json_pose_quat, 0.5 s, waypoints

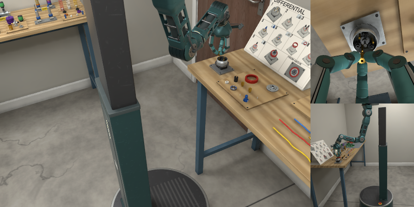R 440 234 88, -1 0 -100, -71 -70 0, 7, tips 0 -12 152, 10 6 152, -10 6 152. Base. Camera -255 -895 830, 23 75 -63, 94 -35 -6
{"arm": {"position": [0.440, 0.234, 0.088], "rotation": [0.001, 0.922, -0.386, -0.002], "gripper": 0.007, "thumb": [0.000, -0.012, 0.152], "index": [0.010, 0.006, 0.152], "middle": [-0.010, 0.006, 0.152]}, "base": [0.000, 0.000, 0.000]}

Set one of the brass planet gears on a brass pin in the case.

{"arm": {"position": [0.441, 0.233, 0.078], "gripper": 0.000, "thumb": [0.000, -0.007, 0.149], "index": [0.003, 0.001, 0.147], "middle": [-0.003, 0.001, 0.148]}}
